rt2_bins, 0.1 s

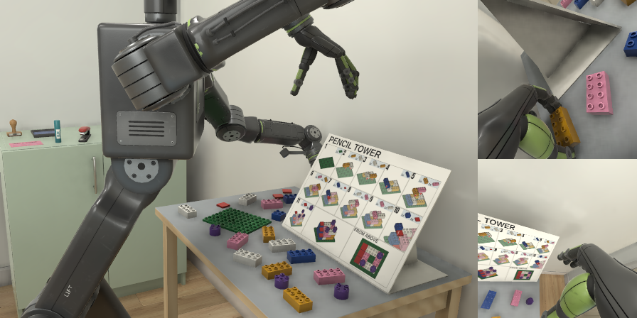R 357 55 427, 0 0 -100, 100 0 0, 96, tips 15 -12 123, 21 106 124, 4 106 125, -13 107 122, -28 104 102. L 462 474 21, 15 5 -99, -35 94 0, 63, tips 15 -6 125, 24 -83 125, 7 -84 125, -9 -40 66, -21 -39 59. Base. Camera 182 -990 549, 0 97 -26, 100 1 3

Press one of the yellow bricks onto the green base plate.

0 128 128 128 128 128 128 0 128 128 128 128 128 128 128 128 128 128 128 128 128 128 128 128 128 128 128 128 128 103 128 129 128 128 127 128 128 129 128 128 128 128 128 128 128 128 128 128
